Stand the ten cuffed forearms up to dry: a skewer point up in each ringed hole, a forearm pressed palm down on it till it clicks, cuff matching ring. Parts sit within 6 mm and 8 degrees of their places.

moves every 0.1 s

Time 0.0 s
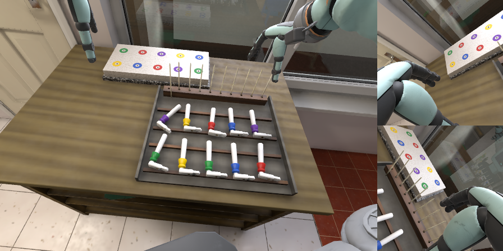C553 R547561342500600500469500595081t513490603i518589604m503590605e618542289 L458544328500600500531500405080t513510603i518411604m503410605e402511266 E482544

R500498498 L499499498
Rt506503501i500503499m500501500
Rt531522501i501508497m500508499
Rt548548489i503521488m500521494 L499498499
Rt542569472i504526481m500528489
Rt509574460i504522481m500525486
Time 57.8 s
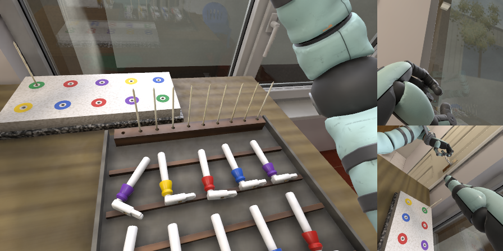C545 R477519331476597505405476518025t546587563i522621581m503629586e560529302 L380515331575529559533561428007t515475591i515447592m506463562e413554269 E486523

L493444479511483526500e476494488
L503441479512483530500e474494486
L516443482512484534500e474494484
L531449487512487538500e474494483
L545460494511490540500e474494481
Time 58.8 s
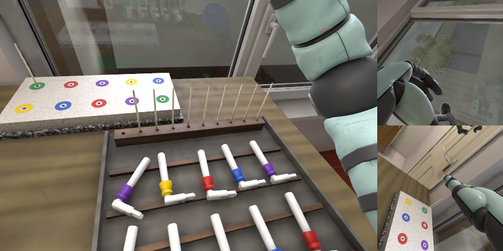C545 R477520332476597505405476518025t546587563i522621581m503629586e559529302 L418489328491542590437568462007t515475591i515447592m506463562e386547249 E486523

L583568499500524543500e489496487
L572576492498526537500e491496488
R501498498500500500500 L557576485497525529500e492497488
R501498498 L543572480496522522500e493498489
L532564479495519517500e495499492
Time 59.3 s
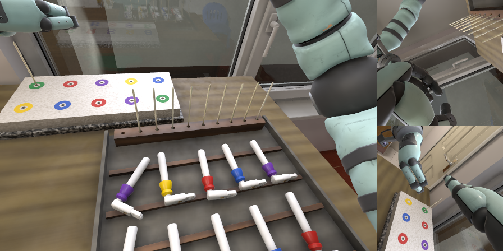C545 R477519331476597505405476518025t546587563i522621581m503629586e559529302 L454529324504541591401513498007t515475591i515447592m506463562e380544241 E486523

L523552480495516512500e496499494
L515538483496512507500e497500495
L509524488497507504500e499501498
L505510493498504503500
hold
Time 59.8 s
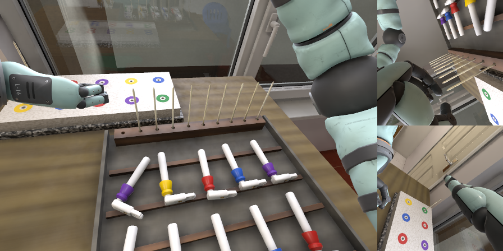C545 R477519331477597505405476518025t546587563i522621581m503629586e559529302 L461549316515548587401500517007t515475591i515447592m506463562e379543238 E486523

hold
L501499499
hold
L504502500
L509511501
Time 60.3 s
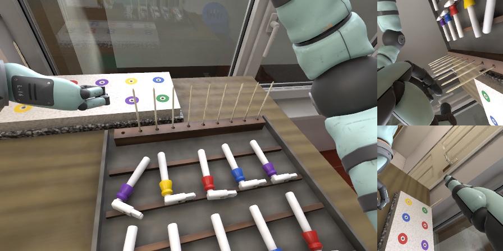C545 R477519331477597505405476518025t546587563i522621581m503629586e559529302 L462549316515548586401500517007t515475591i515447592m506463562e379544238 E486523

L515521502
L520529503
L522531504
L521529503500499499500
L517524502
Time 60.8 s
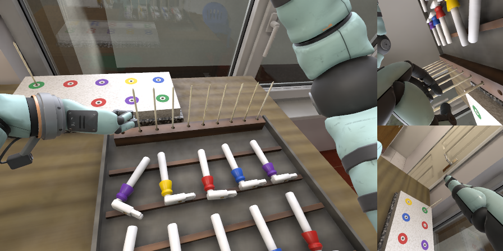C545 R477519331477597505405476518025t546587563i522621581m503629586e559529302 L472565319515548587401500516007t515475591i515447592m506463562e384554245 E486523

L514519501500500500500
L510512501
L505505500
hold
hold
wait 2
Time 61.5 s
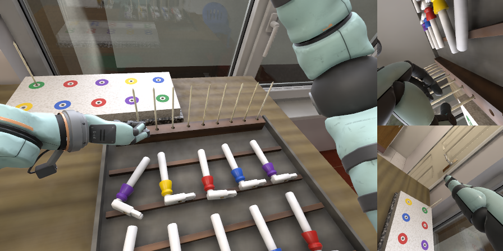C545 R477519331476597505405476518025t546587563i522621581m503629586e559529302 L476571320515548586401500516007t515475591i515447592m506463562e387560248 E486523

hold
L500499499
hold
L500498499
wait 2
L496501508
L492503516501500501500
L494504516
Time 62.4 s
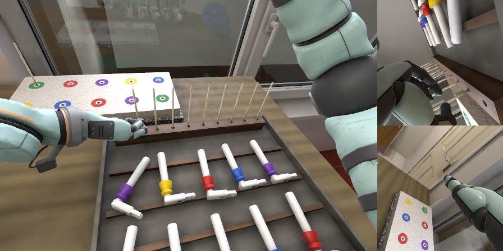C545 R477519331476597505405476518025t546587563i522621581m503629586e559529302 L474572323514548587401500516007t515475591i515447592m506463562e387559248 E486523

L499502512500500500500
L502500506
L504499501
L510498498
L514498497
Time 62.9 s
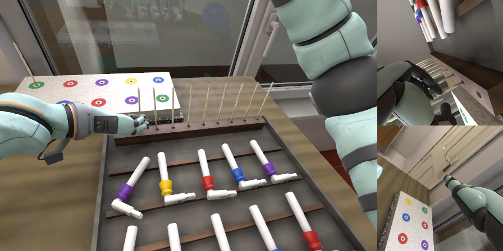C545 R477519331477597505405476518025t546587563i522621581m503629586e559529302 L475573327515548587401500517007t515475591i515447591m506463562e389560250 E486523

L511499500
L505499503
L502498502
hold
hold
Lt500496499i500503500
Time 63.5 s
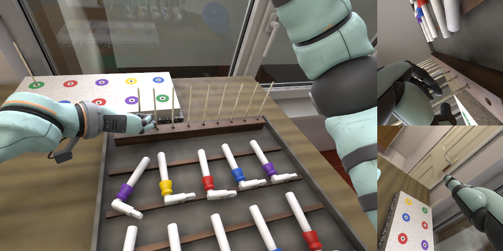C545 R477519331476597505405476518025t546587563i522621581m503629586e559529302 L478573328514548587401500517007t515475591i515447591m506463562e391560252 E486523

Lt500494499i500505500
Lt500495500
Li501505500
Li501505500
Lt500498500i501505500
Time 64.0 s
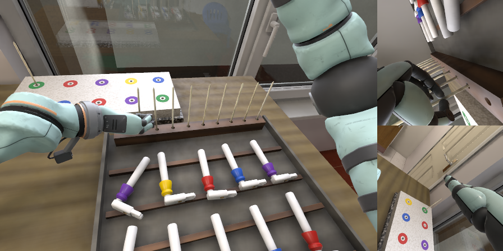C545 R477519331476597505405476518025t546587563i522621581m503629586e559529302 L478573328514548587401500517000t515469591i516454592m506463562e391560252 E486523

Lt500497500i500504500
Lt500500499i500501499
Lt500498498i500502498m500500499
Lt500497498i500503498m500500497
hold
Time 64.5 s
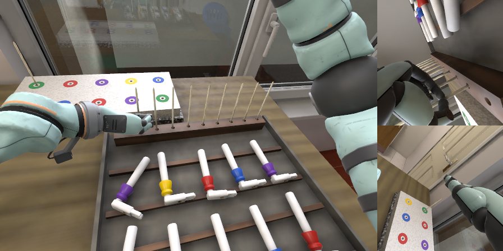C545 R477519331476597505405476518025t546587563i522621581m503629586e559529302 L478573328514548587401500516000t515468590i516456591m506463561e391560252 E486523

L500493497m500500497
L500486495t500497499m500500497
L500482496i500503499
L501479498m500500497
L501476499i501504498
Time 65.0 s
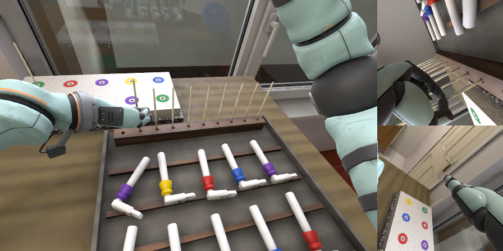C545 R477519331476597505405476518025t546587563i522621581m503629586e559529302 L478566327514548587401500516000t515468590i516456592m506463556e390556253 E486523

L499473500
L490468507500497500500
L479465514500494500500
L468471521500492500500
L461480526500492500500
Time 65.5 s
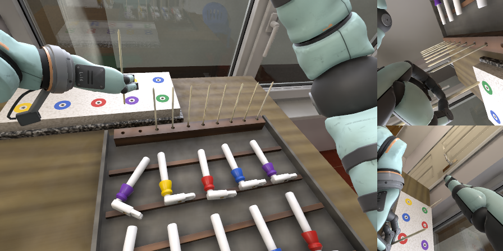C545 R477519331476597505405476518025t546587563i522621581m503629586e559529302 L468551333508548587400500509000t515468590i516456592m506463555e389546252 E486523

L458487528501492500500
L458490529501492500500
L458493529500492500500
L458495529500492500500
L458497529501492501500
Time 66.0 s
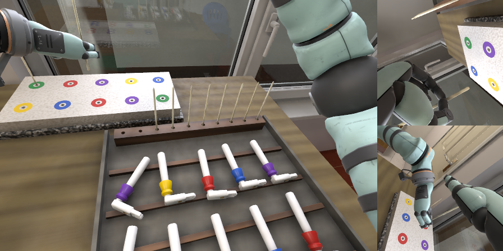C545 R477519331476597505405476518025t546587563i522621581m503629586e559529302 L444546350496548588400500495000t515468590i516456592m506463555e388545252 E486523

L458500529501492501500
L458503529500492500500
L459507528500492500500
L466515523500492501500
L474521518501493501500
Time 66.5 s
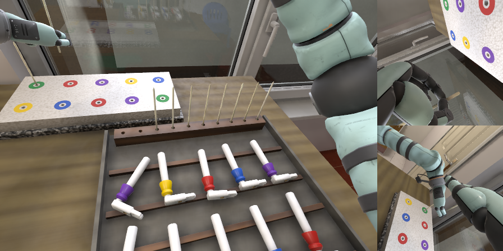C545 R477519331477597505405476518025t546587563i522621581m503629586e559529302 L421550366483548586402500481000t515468590i516456592m506463555e393548256 E486523

L486523510501495500500
L496521502
L501512499
hold
hold
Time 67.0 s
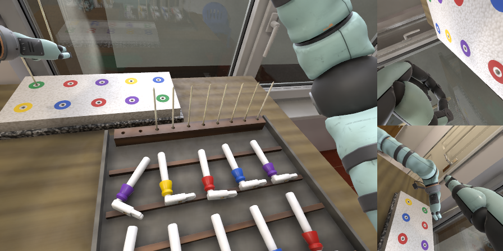C545 R477519331477597505405476518025t546587563i522621581m503629586e560529302 L417559369480548586403500477000t515468590i516456592m506463555e394552256 E486523

hold
hold
L501510500499499499500e504503503
L501522501498499498500
L501527501498500498500
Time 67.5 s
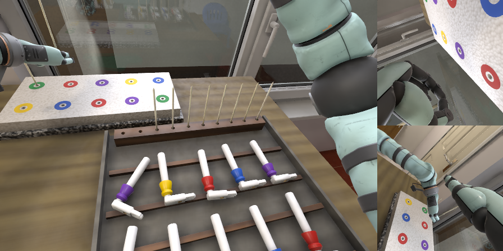C545 R477519331476597505405476518025t546587563i522621581m503629586e559529302 L417565369480549585403502476000t515468590i516456592m506463555e394554257 E486523

L501525501498500498500
L501517500t501497499
L501508498t501498499i500503498
L501504498m500500501
L501503498
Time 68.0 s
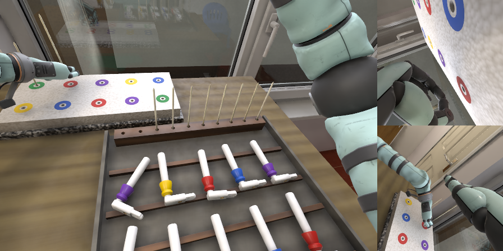C545 R477519331477597505405476518025t546587563i522621581m503629586e559529302 L417574370481551584403503476000t515468591i516456592m506463555e395559257 E486523

L501503498m500500502
L501503499
hold
hold
hold
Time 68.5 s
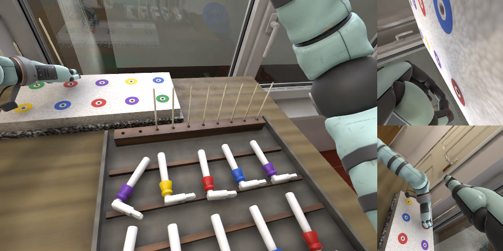C545 R477519331477597505405476518025t546587563i522621581m503629586e559529302 L417576370481551584403503476000t515469591i516456592m506463557e396560257 E486523

L501498498
hold
L501498497
hold
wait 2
Lt500499499i500501499
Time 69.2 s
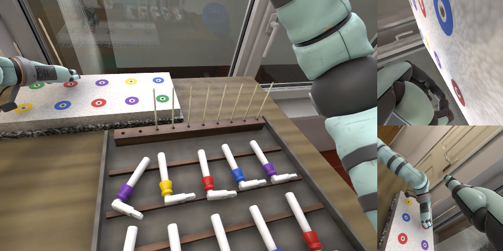C545 R477519331477597505405476518025t546587563i522621581m503629586e559529302 L417576370481551584403503476000t515469591i516456592m506463557e395560256 E486523

L502498498t499500500i500501500
Lt500501500i500499500
L501498496t500502500i500498500
L503498486t501503500i500497500
L507497473500501500500t500507500i499491500m500500502
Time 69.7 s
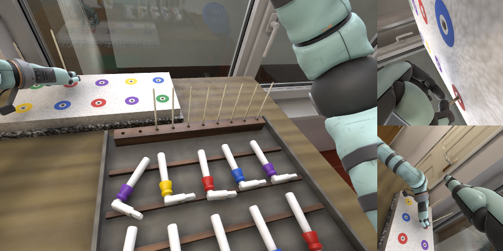C545 R477519331476597505405476518025t546587563i522621581m503629586e559529301 L418576365481551584403503476000t515471590i516454592m506463557e393560254 E486523

L513495464500506500500t500504500m500500504e479499478
L519493459501512500500e481500478
L527492460501515501500m499500503
L533490463501516501500
L537491465500515500500
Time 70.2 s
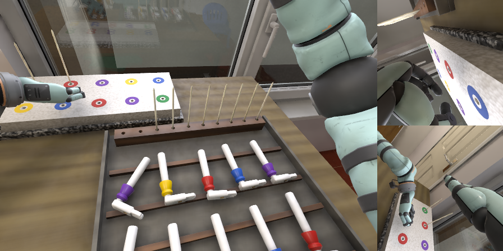C545 R477519331477597505405476518025t546587563i522621581m503629586e560529302 L432573345500550587400502499007t515474590i515447592m505463562e383560242 E486523

L539492467500514500500m500500501
L541494469501514500500
L543495471501513500500
L545497474501512501500
L547498477500511501500e508501513
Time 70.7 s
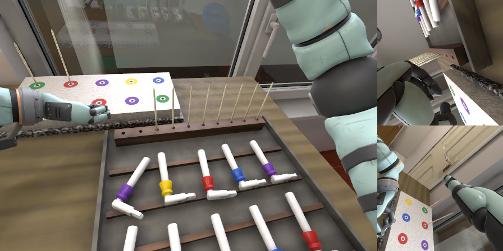C545 R477519331477597505405476518025t546587563i522621581m503629586e559529302 L456571330519549585402500522007t515474590i515446592m505463562e382561241 E486523

L549499482500510500500e512501518
L549500487501509500500
L545499490501507500500
L539499491500505500500
L530498491500504500500
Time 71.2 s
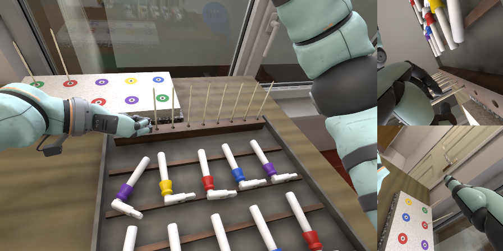C545 R477519331477597505405476518025t546587563i522621581m503629586e559529302 L480571323530548582406500534007t515474590i515446592m505463562e389561251 E486523

L522498491500503500500
L512497494
L504498497
hold
hold
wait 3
